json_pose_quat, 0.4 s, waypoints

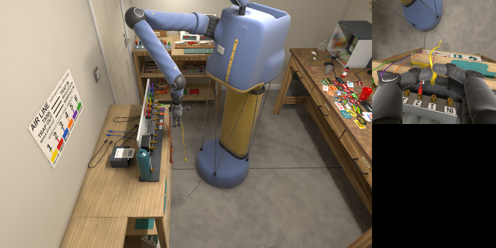R 564 -21 977, -7 -14 -99, 60 78 -16, 0, tips 0 -14 159, 15 5 160, -15 13 161. Base. Camera 1272 924 2076, -47 -56 -69, -77 64 0
{"arm": {"position": [0.564, -0.021, 0.977], "rotation": [0.011, -0.319, -0.944, 0.079], "gripper": 0.000, "thumb": [0.000, -0.014, 0.159], "index": [0.015, 0.005, 0.160], "middle": [-0.015, 0.013, 0.161]}, "base": [0.000, 0.000, 0.000]}

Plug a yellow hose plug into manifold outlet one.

{"arm": {"position": [0.597, -0.050, 0.927], "rotation": [0.012, -0.319, -0.944, 0.082], "thumb": [0.000, 0.005, 0.146], "index": [0.015, -0.010, 0.151], "middle": [-0.015, -0.004, 0.151]}}
